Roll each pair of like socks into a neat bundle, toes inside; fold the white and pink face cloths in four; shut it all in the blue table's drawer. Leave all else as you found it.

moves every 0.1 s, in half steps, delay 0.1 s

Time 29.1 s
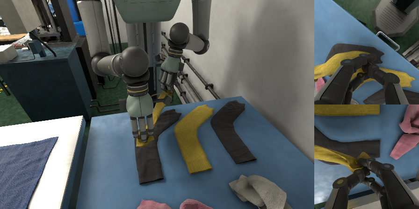C538 R488598337504597477519477405000t500498642i523491641m500513650r477490641e436575419 L511598404481597482570526567000t500501642i523511641m500487650r477507641e560577487

R544498526 L544500526
R544498524 L542498525
R544502524498500500500 L542500525
R541508521 L541510521
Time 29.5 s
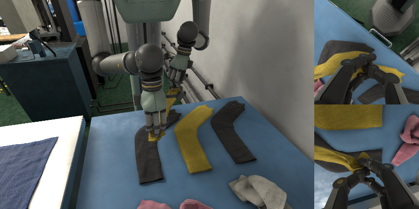C538 R498599342504597476519476405000t500498642i523491641m500513650r477490641e438575418 L520598409481597482570526567000t500501642i523511641m500487650r477507641e561574496

R537516516 L538518514e491490535
R537520510 L537524510e482494529
R536522504 L538526504e475496521
R540518496 L540520496500500498500
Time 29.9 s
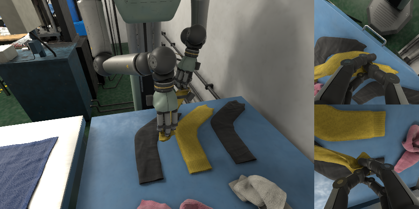C538 R506603344504597476519476405000t500498642i523491641m500513650r477490641e440574416 L529604411481597482570526567000t500501642i523511641m500487650r477507641e557573503

R545510491 L543510491503500497500
R546508487 L544510487503500495500
R544512487502498498500 L544514485503500495500
R542516486504500499500 L542516486505500495500
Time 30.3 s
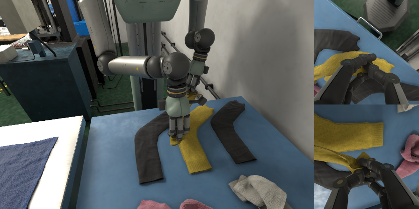C538 R516606341504597477520477405000t500498642i523491641m500513650r477490641e447571413 L539607408484597485571522567000t500501642i523511641m500487650r477507641e554574501

R541520488504500501500 L539520488506500493500
R537524489506500501500 L537524489506500493500
R526522491 L533526491506500493500
R513512497 L518518494
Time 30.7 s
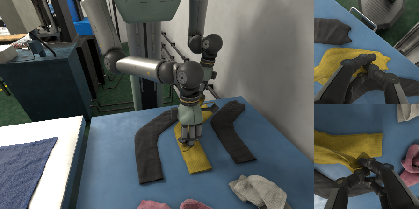C538 R525611339503598481520481404000t500498642i523491641m500513650r477490641e456568410 L547612406488599489572516568000t500501642i523511641m500487650r477507641e554575497

R502502500500500500500
hold
hold
hold
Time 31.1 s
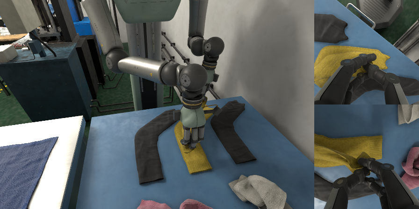C538 R525611338503598481520481404000t500498642i523491641m500513650r477490641e456567410 L548613405489599489572515568000t500501642i523511641m500487650r477507641e554576496

hold
R496500501
L496500501
R496498501
L496498501
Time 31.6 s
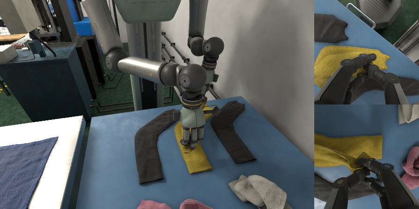C538 R525612338503598481520481404000t500498642i523491641m500513650r477490641e456568410 L548613405489599489572515568000t500501642i523511641m500487650r477507641e554576496

hold
hold
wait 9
R490494510 L487492503
R479490520500500498500 L474488505
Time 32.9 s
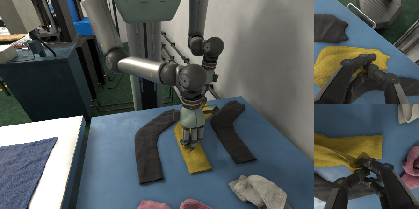C538 R525611338503598481520481404000t500498642i523491641m500513650r477490641e455568410 L547613405489599489572515568000t500501642i523511641m500487650r477507641e555576496

R476488526 L471486504
R479492522 L475490503
R496504511498498500500 L494502499502500498500
R512518501494500499500i500499500 L513516495505500497500m500524490
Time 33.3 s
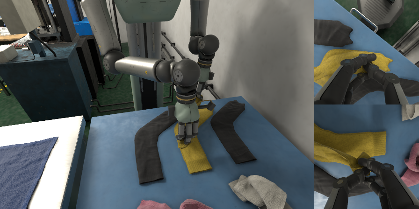C538 R521610343504598481520481404000t500498642i523491641m500513650r477490641e452570413 L542611406489599489572515568000t500501642i523511641m500487650r477508641e558575495

R522524494492500498500 L522524494505500497500
R520526492494500499500 L522524494503500495500
R519524496494500499500r500499500 L519522496503500495500
R517524497495500497500 L517524496505500495500
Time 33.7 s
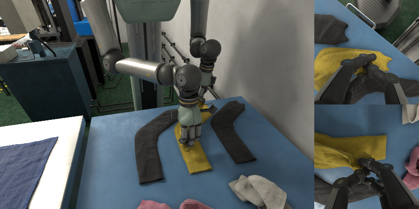C538 R525615341505597477520476405000t500498641i523491641m500513650r477490641e453570412 L547616404492599493572510569000t500501642i523511641m500486650r477508641e557576494

R515526497 L515526495505500495500
R513528495 L514528493503500495500
R513526495e511492488 L513528495503500495500
R511526494 L511526496503500495500
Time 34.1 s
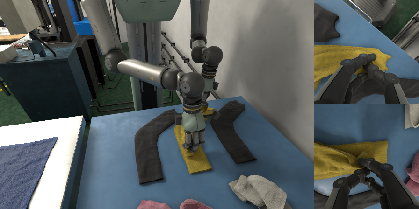C538 R529622340506597475520474405000t500498641i523491641m500513650r477489641e455569411 L551622402496600496572506569000t500501642i523511641m500486650r477508641e557577491

R505516497 L507514497
R502504502500500500500 L500504500
hold
hold
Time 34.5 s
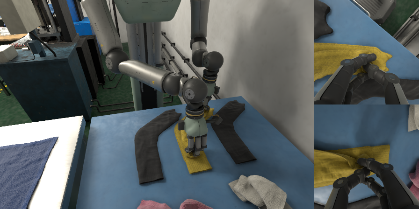C538 R530625339505597475520475405000t500499641i523491641m500513650r477489641e456568410 L552625402498600497572504569000t500501642i523511641m500486650r477508641e557577491

hold
hold
R496502499 L498502502
R495504497498500500500 L497506503
R493504494 L495506505
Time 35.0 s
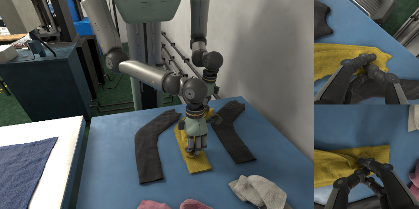C538 R530625339505597475520474405000t500499641i523491641m500513650r477489641e455568410 L552626402498600497572504569000t500501642i523511641m500486650r477508641e556577491

R493504494498500500500 L495506505
R493504494498500500500 L495508505
R495504495498500500500 L495508505
R497502497
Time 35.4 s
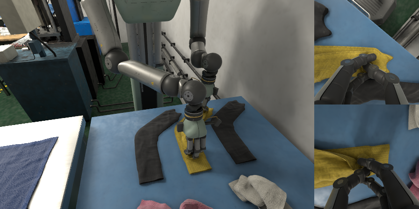C538 R529626338506596474520473406000t500499641i523490641m500513650r477489641e455568410 L551627403498600497572504569000t500501642i523511641m500486650r477508641e555577492

hold
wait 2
R498498500t500511493i500503501m500479491r500504501 L499500504t500488492i500497501m500521491r500497501
R498498498498500500500t500495500i500516504m500495495r500519505 L501500506t500505499i500484504m500506495r500483504
R499498496t500476504i500529506m500512498r500533506 L503500507t500523503i500465506m500488497r500473505
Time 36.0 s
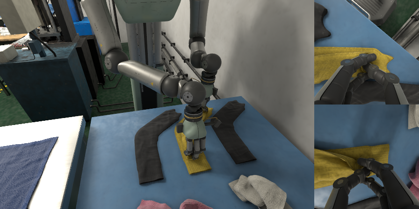C538 R529626337506596473520473406000t500499641i523492641m500513650r477490641e455568410 L551628403498600497572504569000t500501642i523510641m500486650r477507642e555577492

R499498496498500500500t500473504i500533505m500518498r500536505 L503500505t500529503i500462505m500485497r500470504
Rt500469503m500519498r500526502 L503500505t500533503i500466502m500483498r500474502
R498498498498500500500t500473500i500517500r500516500 Lt500520501i500475500m500488499r500481501
R498498498t500478500i500510500m500505499 L501498504t500509500i500482499r500490500
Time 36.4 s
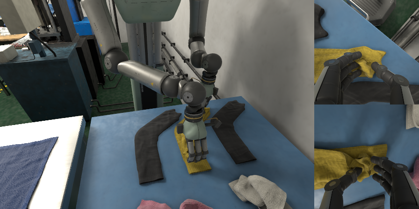C538 R530626336506596472520471406036t500474644i523523647m500528647r477525647e455568409 L552628404498600497572504569038t500528645i523473646m500472647r477476646e554576493

R498502498498500500500t500483500 L503498505t500502500m500498500r500496500
R498504500t500488500 L503500505i500499500
R498504500498500500500 L503500505i500507501
R498504500t500494501 L503498505i500509501
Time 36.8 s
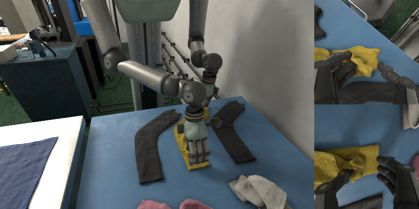C538 R530625335506596471520470407053t500461644i523531647m500531647r477531647e455567408 L553628405498600497572504569047t500533645i523461646m500468646r477469646e554576494

R498506500498500500500t500497501 L503498505e506500499
R498506500t500499502 L503500507
R498506498496500499500t500501502
R499506496t500502502 L501498504
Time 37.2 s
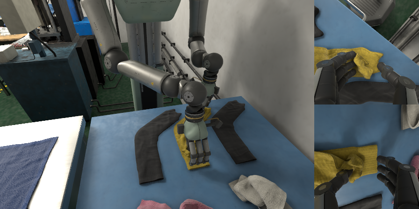C538 R530625334507595471520470407054t500459644i523531647m500531647r477531647e455567408 L554628406498600497572504569047t500533645i523468646m500469646r477469646e554576495

R497506495t500503501 L503498505
Rt500504501 L503500505
R497506497496500499500t500504501 L502500502
L502498502
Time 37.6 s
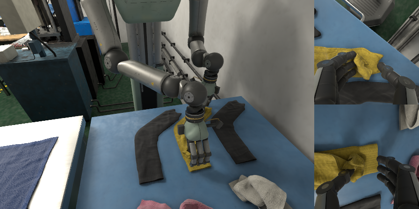C538 R530625334507595470520469407050t500464645i523531647m500531647r477531647e455567408 L555628407498600497572504569047t500533645i523468646m500469646r477469646e554576495

Rt500502501
Rt500501500
hold
R496500501
R489478502 L498488502500500502500
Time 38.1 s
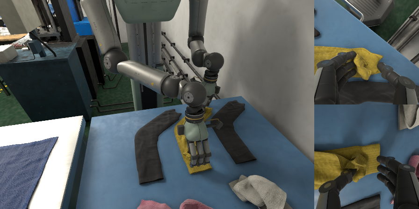C538 R530625333507595469520468407045t500469645i523531647m500531647r477531647e454567408 L555628407498600497572504569047t500533645i523468646m500469646r477469646e554576495

R481452504 L498476502
R476438505 L498472502498500502500
R472438504 L498472502
R464448507 L497472503498498502500
